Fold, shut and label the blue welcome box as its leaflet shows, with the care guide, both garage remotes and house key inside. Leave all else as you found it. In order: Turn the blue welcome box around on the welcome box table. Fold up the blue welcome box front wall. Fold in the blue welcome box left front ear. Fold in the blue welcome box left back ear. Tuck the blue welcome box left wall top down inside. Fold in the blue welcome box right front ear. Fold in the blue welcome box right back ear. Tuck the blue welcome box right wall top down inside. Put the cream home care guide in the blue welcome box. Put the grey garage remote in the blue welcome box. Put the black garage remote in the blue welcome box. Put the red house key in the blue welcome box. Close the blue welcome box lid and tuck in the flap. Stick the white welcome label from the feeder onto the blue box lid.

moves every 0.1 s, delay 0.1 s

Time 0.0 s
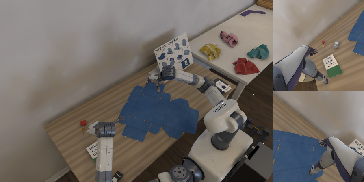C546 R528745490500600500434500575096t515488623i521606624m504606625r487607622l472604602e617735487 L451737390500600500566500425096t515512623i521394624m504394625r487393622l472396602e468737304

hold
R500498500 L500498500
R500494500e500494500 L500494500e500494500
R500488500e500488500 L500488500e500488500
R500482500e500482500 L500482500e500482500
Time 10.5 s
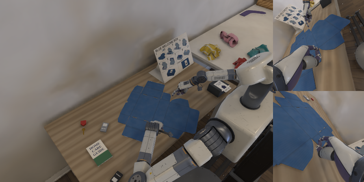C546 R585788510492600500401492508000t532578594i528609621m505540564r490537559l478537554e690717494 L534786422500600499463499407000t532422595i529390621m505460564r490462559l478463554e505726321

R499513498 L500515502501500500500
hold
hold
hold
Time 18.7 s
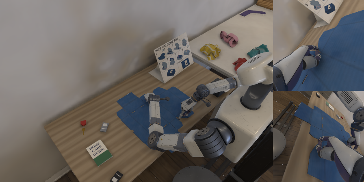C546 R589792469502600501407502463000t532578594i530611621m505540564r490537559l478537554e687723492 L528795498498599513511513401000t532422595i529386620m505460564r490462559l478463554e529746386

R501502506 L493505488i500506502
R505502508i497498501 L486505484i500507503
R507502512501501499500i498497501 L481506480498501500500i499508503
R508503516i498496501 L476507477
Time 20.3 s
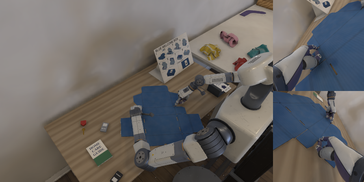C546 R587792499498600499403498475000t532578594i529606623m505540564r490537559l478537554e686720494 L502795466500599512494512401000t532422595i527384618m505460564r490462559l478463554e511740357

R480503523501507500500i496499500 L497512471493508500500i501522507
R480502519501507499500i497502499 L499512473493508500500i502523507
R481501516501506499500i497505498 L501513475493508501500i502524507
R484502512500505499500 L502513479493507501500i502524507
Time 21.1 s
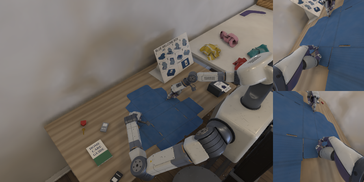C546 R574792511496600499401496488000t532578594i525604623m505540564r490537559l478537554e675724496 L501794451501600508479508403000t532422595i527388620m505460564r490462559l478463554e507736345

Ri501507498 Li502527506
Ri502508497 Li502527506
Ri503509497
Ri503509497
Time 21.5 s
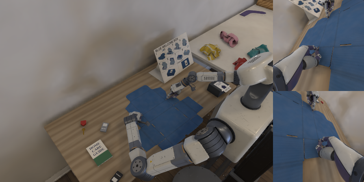C546 R574792512496600500401496488000t532578594i525606622m505540564r490537559l478537554e675724496 L501794451501600509478509403000t532422595i528390621m505460564r490462559l478463554e507736345

R496501498i504510496 L504513488492503502500
R494502495500501500500i504509496 L505511482490504502500
R494502494i505508497 L505511479489504502500
R495501495500501499500i502499501 L505511479489504502500
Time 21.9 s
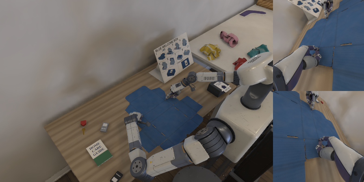C546 R573793511496600500401496489000t532578594i528616619m505540564r490537559l478537554e674725496 L501793448501600506477506403000t532422595i530392622m505460564r490462559l478463554e506735342

Ri500495502 L504512483i499522504
Ri499493503
R499501500i499494502 L501514492i499521504
hold
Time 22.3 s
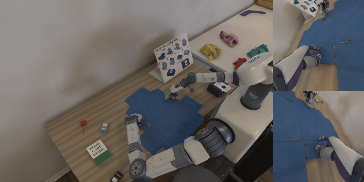C546 R572793510496600500401496490000t532578594i529611621m505540564r490537559l478537554e674725496 L502793444501600503475503403000t532422595i530392622m505460564r490462559l478463554e505734341

Ri499496501 Li498520504
L501513494
R499502501i499496501 L500511495i498520504
L498510497
Ri499496502 L496510498i498519504
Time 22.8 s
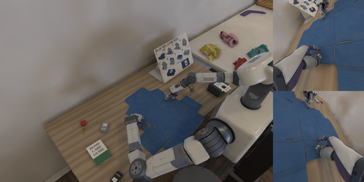C546 R572793509496600499401496490000t532578594i529610621m505540564r490537559l478537554e674725496 L502793445501600502475502403000t532422595i530393622m505460564r490462559l478463554e505734341

Ri499496502 L495510499
L495511500i497517503
L495511500
R499503501 Li494514503
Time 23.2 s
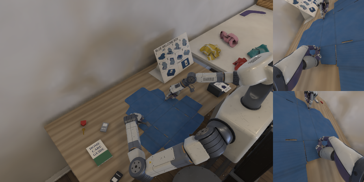C546 R572792509496600500401496490000t532578594i528610621m505540564r490537559l478537554e674725496 L501792446501600502473502404000t532422595i533396623m505460564r490462559l478463554e505734343

Li493514503
Li493513503
Li493512503
L495511497i493511503
Ri500496502 Li492510503
L495510497i493509503
L495509498i493508502
Ri501498501 Li493507502
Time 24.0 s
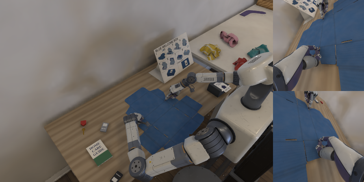C546 R572792509496600500401496490000t532578594i528610622m505540564r490537559l478537554e674725496 L501792445501600501473501404000t532422595i531395623m505460564r490462559l478463554e505734343

hold
L496509498i492506502
Ri500498500 Li492505502
Ri500498500 Li492504501
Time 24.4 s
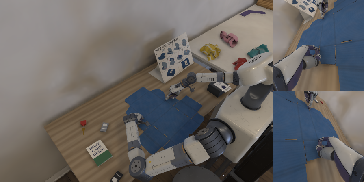C546 R572792510496600500401496490000t532578594i529610622m505540564r490537559l478537554e674725495 L501792445501600501473501404000t532422595i528394623m505460564r490462559l478463554e505734343

hold
Ri500497501 Li494504501
Ri500497501 Li495504501
R501501503 L494507497
R503498508 L489504495496499501500i496503501
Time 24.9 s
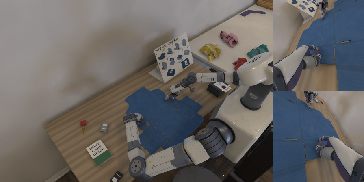C546 R572793510496600500401496490000t532578594i529610621m505540564r490537559l478537554e674725496 L501792445501600501473501404000t532422595i527392622m505460564r490462559l478463554e505733343

R504489509 L489495495
R502476504500500500500 L494483497496501500500
R499470490500500503500i500502499 L505480502497506499500i501502501
R496473472500499505500 L516489506496511496500i505497499
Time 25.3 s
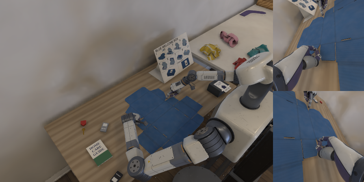C546 R573786512496600500401496490000t532578594i529607622m505540564r490537559l478537554e677721497 L498788444501600497471497404000t532422595i523395623m505460564r490462559l478463554e503731344

R494480460499499506500 L523501509496514494500i505496499
R491482457499499507500i500501500 L523506511495515494500i504496499
R491483456499498508500 L523508510495516494500i502498499
R492483454499498508500 L524508510496516494500
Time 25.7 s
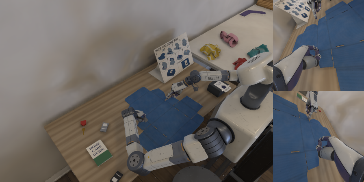C546 R570777496487599499402487489000t532578594i529610621m505540564r490537559l478537554e681722495 L507788447507599490452495412000t532422595i528390622m505460564r490462559l478463554e504732354

R492483454498498508500 L519506508497512495500
R492484455498498507500 L510504504498506497500
R494488467499499505500 L503502501
R497494484
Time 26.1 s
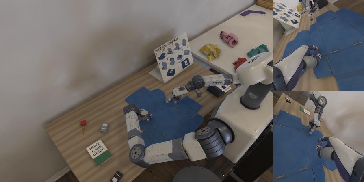C546 R566770477476597497404476486000t532578594i529610621m505540564r490537559l478537554e682726492 L514790449511598485440495420000t532422595i529390621m505460564r490462559l478463554e505733360

R499499497500500501500 L500500500500500500500
hold
hold
hold
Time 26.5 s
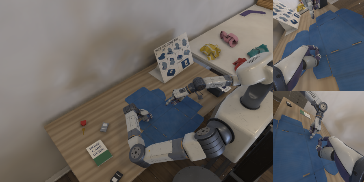C546 R566769475475597497404474487000t532578594i529610621m505540564r490537559l478537554e682726492 L514790449511598485440495420000t532422595i529390621m505460564r490462559l478463554e505733360

hold
Rt500498504i499500500m500500501
Rt499482519i497499501m500498514r500500505l500499501
Rt494455530i495497502m500513543r499501532l502495514
Rt488428526i494496502m499547557r496530559l499509543
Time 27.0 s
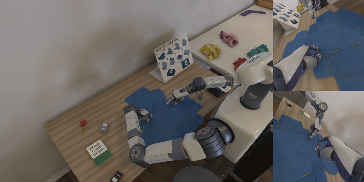C546 R566769475475597497404474487000t531561612i526609622m505538581r490535567l479535558e682726492 L514790449511598485440495420000t532422595i529390621m505460564r490462559l478463554e505733360

Rt487435513i495496502m499558544r497561556l494544552
Rt488451500i497498501m499548519r498562531l492567533
Rm499524502l495557506
Rt496488497m500514500r501517498l499527494
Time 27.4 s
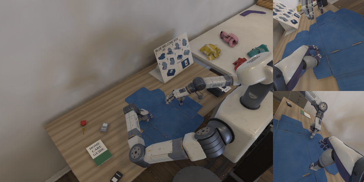C546 R566769475475597497404475487095t517492624i521606624m504598626r487597623l472593607e682726492 L514790449511598485440495420000t532422595i529390621m505460564r490462559l478463554e505733360

Rr500510498l501509496
Rl500504498
R503501491499500503500t500514501i500485501m500489499r500490499l500496502
R509504471499500508500t500516501i500484501r500488500l500493503
